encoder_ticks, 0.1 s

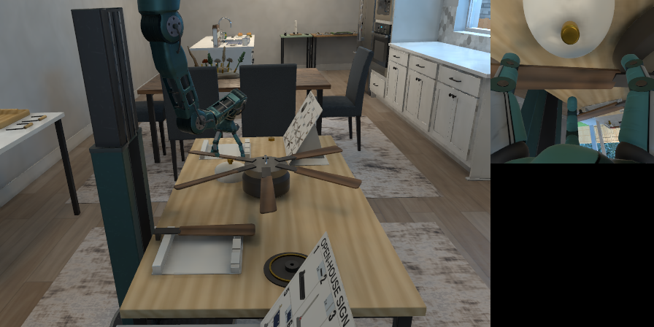R joints -55 10 94 33 -105 128, 214 270 130, -15 -34 -93, 54 -81 21, 126, tips 0 -93 149, 77 45 151, -28 16 153. Torso joints 781. Base. Camera 398 -1327 723, -5 93 -37, 100 4 -3
1426,2160,3118,2424,858,3501,126,0,-93,149,77,45,151,-28,16,153,781,0,0,2048

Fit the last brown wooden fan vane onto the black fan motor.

1423,2182,3121,2427,839,3517,125,0,-91,150,77,44,151,-27,16,154,781,0,0,2048
